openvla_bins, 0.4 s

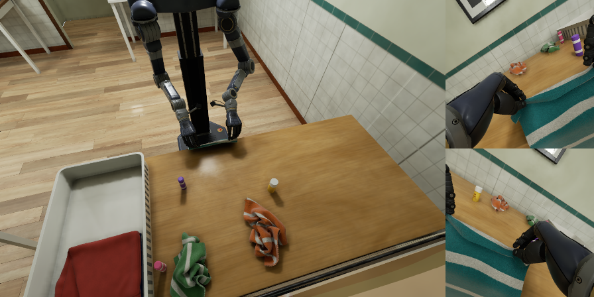R -140 -22 1077, 30 83 47, 23 42 -88, 0, tips 16 40 125, 23 55 127, 5 53 125, -12 47 121, -28 49 110. L 41 -63 1105, -4 91 42, -23 -42 88, 0, tips 15 -40 125, 21 -54 126, 4 -51 125, -13 -47 122, -27 -49 110. Base. Camera 1733, -1 -59 -80

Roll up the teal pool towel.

142 180 114 136 127 129 0 128 128 128 128 128 128 128 128 128 128 128 128 128 128 128 141 181 114 137 127 130 0 128 128 128 128 128 128 128 128 128 128 128 128 128 128 128 128 128 128
